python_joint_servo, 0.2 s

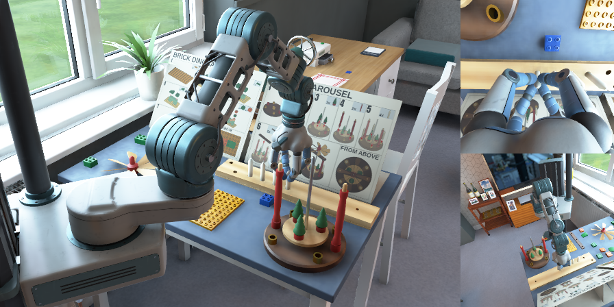R joints 13 -44 41 96 0 43 -51, 585 173 73, 0 0 -100, 16 99 0, 8, tips 0 -14 157, 15 0 157, 0 13 157, -12 0 156. Torso joints 581. Base. Camera 13 -764 757, 33 80 -50, 92 -38 0
arm.servo_j([0.235, -0.760, 0.707, 1.680, -0.002, 0.751, -0.886])
arm.gripper.move(0.008)
arm.move_thumb(0.000, -0.014, 0.157)
arm.move_index(0.015, 0.000, 0.157)
arm.move_middle(0.000, 0.013, 0.157)
arm.move_ring(-0.012, 0.000, 0.156)
torso.move(0.581)
base.move(0.000, 0.000, 0.000)

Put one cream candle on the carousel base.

arm.servo_j([0.235, -0.760, 0.705, 1.680, -0.002, 0.753, -0.886])
arm.gripper.move(0.000)
arm.move_thumb(0.000, 0.005, 0.145)
arm.move_index(-0.014, 0.000, 0.138)
arm.move_middle(0.000, -0.017, 0.137)
arm.move_ring(0.015, 0.000, 0.138)
